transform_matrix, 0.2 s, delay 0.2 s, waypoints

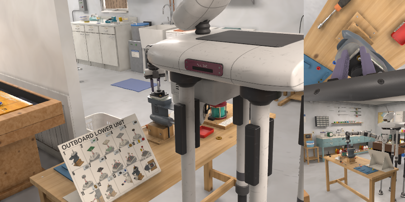R 801 -308 275, 0 0 -100, -52 -85 0, 23. Base. Camera -610 892 858, 73 -60 -33, -65 -75 -7
matrix: 0.854 -0.520 0.001 0.801 -0.520 -0.854 -0.004 -0.308 0.002 0.003 -1.000 0.275; gripper: 0.023
base: 0.000 0.000 0.000

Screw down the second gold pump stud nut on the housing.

matrix: 0.852 -0.524 0.000 0.801 -0.524 -0.852 -0.001 -0.313 0.000 0.000 -1.000 0.277; gripper: 0.022
